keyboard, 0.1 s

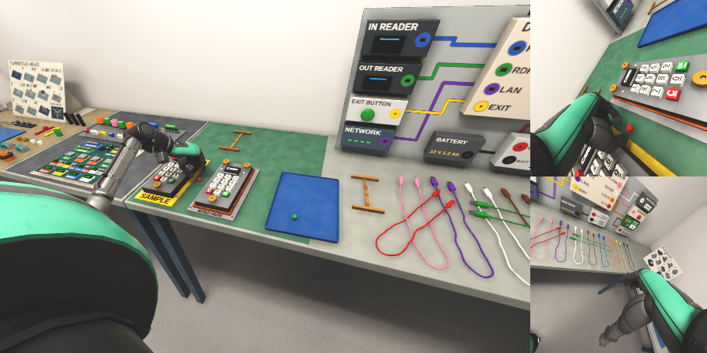R 478 143 -78, -1 100 0, 79 1 61, 96, tips 15 -12 123, 21 106 124, 4 106 125, -13 107 122, -28 104 102. L -251 465 590, 0 99 10, -80 6 -60, 12, tips 15 -28 124, 15 -66 126, 7 -43 74, -10 -40 66, -22 -39 60. Base. Camera 505, -2 64 77, 100 3 0

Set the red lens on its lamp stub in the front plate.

L> d1 f4
